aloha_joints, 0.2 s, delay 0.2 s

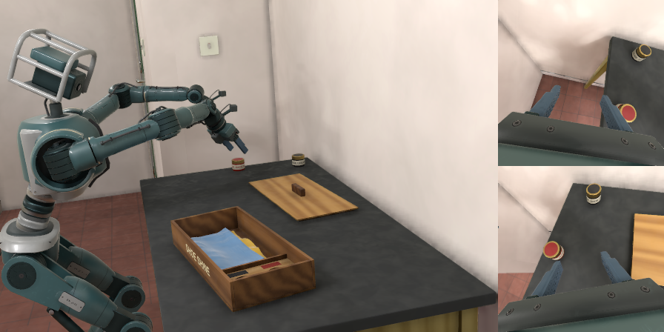R joints 103 -7 -102 56 -96 56 -140, 623 140 111, 54 28 -80, 47 -88 0, 72. L joints 117 53 -120 76 93 -52 23, 646 391 125, 59 0 -80, 0 -100 0, 75. Torso joints 250. Base. Camera 232 -1923 605, 20 95 -26, 97 -22 -8
[2.041, 0.930, -2.098, 1.333, 1.631, -0.907, 0.410, 0.68, 1.791, -0.124, -1.773, 0.969, -1.668, 0.981, -2.437, 0.66, 0.250, 0.000, 0.000, 0.000]

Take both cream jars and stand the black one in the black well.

[2.042, 0.930, -2.098, 1.334, 1.630, -0.907, 0.411, 0.68, 1.791, -0.123, -1.772, 0.971, -1.668, 0.981, -2.437, 0.66, 0.250, -0.003, 0.048, 0.000]
